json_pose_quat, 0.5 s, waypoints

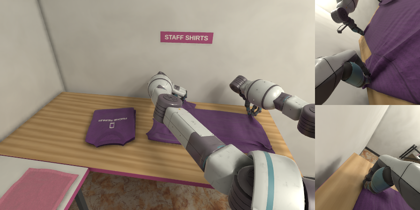R 923 133 822, 4 -3 -100, 17 -98 3, 0, tips 20 51 153, 30 60 154, 6 63 154. L 920 609 823, 43 -4 -90, -13 99 -11, 0, tips 21 -53 153, 30 -69 157, 6 -53 150. Base. Camera -284 340 1573, 79 30 -54, 34 -94 -2
{"right": {"position": [0.923, 0.133, 0.822], "rotation": [0.016, 0.996, 0.087, 0.020], "gripper": 0.000, "thumb": [0.020, 0.051, 0.153], "index": [0.030, 0.060, 0.154], "middle": [0.006, 0.063, 0.154]}, "left": {"position": [0.920, 0.609, 0.823], "rotation": [0.216, -0.078, 0.972, -0.038], "gripper": 0.000, "thumb": [0.021, -0.053, 0.153], "index": [0.030, -0.069, 0.157], "middle": [0.006, -0.053, 0.150]}, "base": [0.000, 0.000, 0.000]}

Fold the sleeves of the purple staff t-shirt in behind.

{"right": {"position": [0.921, 0.134, 0.835], "rotation": [0.014, 0.996, 0.091, 0.023], "thumb": [0.026, 0.084, 0.138], "index": [0.029, 0.040, 0.144], "middle": [0.007, 0.052, 0.149]}, "left": {"position": [0.915, 0.612, 0.849], "rotation": [0.213, -0.078, 0.974, -0.025], "thumb": [0.026, -0.086, 0.137], "index": [0.028, -0.038, 0.144], "middle": [0.007, -0.049, 0.149]}}
